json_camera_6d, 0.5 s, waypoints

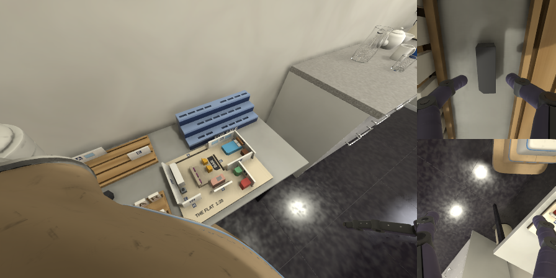R 393 227 311, 0 62 78, -88 -37 30, 126, tips 0 -74 146, 0 74 147. L -456 228 574, 0 62 79, -55 -66 52, 53, tips 0 35 146, 0 -34 147. Base. Head 29 52. Camera 664, 0 -62 -79
{"right": {"position": [0.393, 0.227, 0.311], "rotation": [-0.477, 0.688, -0.546, -0.879, -0.373, 0.298], "gripper": 0.126, "thumb": [0.000, -0.074, 0.146], "index": [0.000, 0.074, 0.147]}, "left": {"position": [-0.456, 0.228, 0.574], "rotation": [-0.834, 0.433, -0.341, -0.551, -0.655, 0.516], "gripper": 0.053, "thumb": [0.000, 0.035, 0.146], "index": [0.000, -0.034, 0.147]}, "base": [0.000, 0.000, 0.000], "head": [0.498, 0.902]}

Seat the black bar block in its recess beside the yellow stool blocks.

{"right": {"position": [0.393, 0.227, 0.311], "rotation": [-0.477, 0.688, -0.547, -0.879, -0.374, 0.297], "gripper": 0.126, "thumb": [0.000, -0.074, 0.146], "index": [0.000, 0.074, 0.147]}, "left": {"position": [-0.456, 0.240, 0.589], "rotation": [-0.834, 0.433, -0.341, -0.551, -0.655, 0.517], "gripper": 0.042, "thumb": [0.000, 0.030, 0.146], "index": [0.000, -0.029, 0.147]}, "base": [0.000, 0.000, 0.000], "head": [0.495, 0.903]}
